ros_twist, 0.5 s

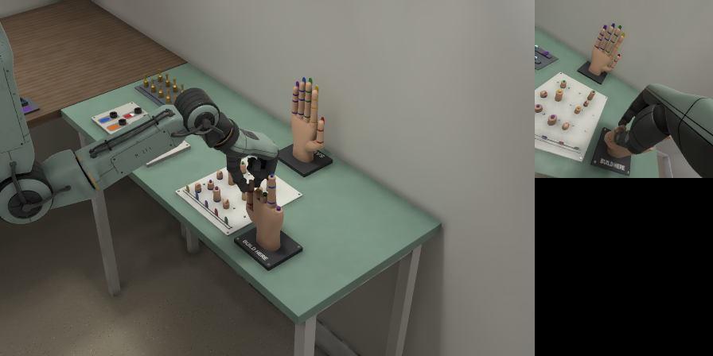R 535 48 138, 1 0 -100, 99 11 1, 3, tips 20 39 148, 22 69 150, 8 54 76, -14 52 67. Base. Camera 74 -1067 1066, 32 73 -60, 91 -41 0

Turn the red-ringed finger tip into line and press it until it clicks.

twist: {linear: {x: 0.001, y: 0.001, z: -0.001}, angular: {x: 0.00, y: 0.00, z: 0.45}}
gripper: {position: 0.000}
thumb: {thumb_x: 0.000, thumb_y: 0.000, thumb_z: 0.000}
index: {index_x: 0.000, index_y: 0.000, index_z: 0.000}
middle: {middle_x: 0.000, middle_y: 0.000, middle_z: 0.000}
ring: {ring_x: 0.000, ring_y: 0.000, ring_z: 0.000}
cmd_vel: {linear: {x: 0.000, y: 0.000}, angular: {z: 0.000}}
